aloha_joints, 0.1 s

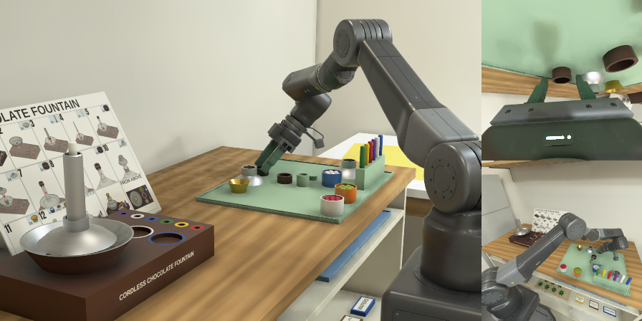R joints 43 69 34 41 75 86, 660 -430 874, 49 42 -77, -65 76 0, 56. Torso joints 441. Base. Camera -85 1093 1296, 46 -86 -23, -88 -47 0
[0.748, 1.207, 0.597, 0.720, 1.315, 1.505, 0.51, 0.441, 0.000, 0.000, 0.000]

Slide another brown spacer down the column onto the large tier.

[0.748, 1.209, 0.599, 0.721, 1.312, 1.502, 0.51, 0.441, 0.000, 0.000, 0.000]
